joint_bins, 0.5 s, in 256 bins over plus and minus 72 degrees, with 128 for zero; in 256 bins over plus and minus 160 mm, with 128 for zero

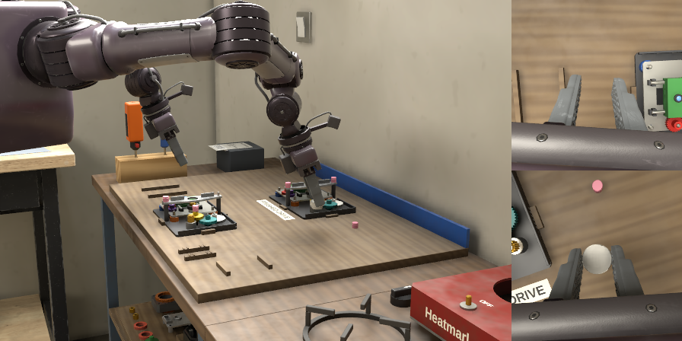R joints 105 60 -119 98 -67 -14 -18, 541 -374 87, 28 -19 -94, -58 -82 0, 28. L joints 99 26 -103 114 -66 -17 -32, 468 6 123, 35 -19 -92, -47 -88 0, 30. Torso joints 725. Base. Camera -500 -1308 487, 66 71 -24, 73 -68 -1

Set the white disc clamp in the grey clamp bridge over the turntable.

135 112 128 165 113 125 180 0 130 133 125 114 128 138 121 71 129 128 128 128
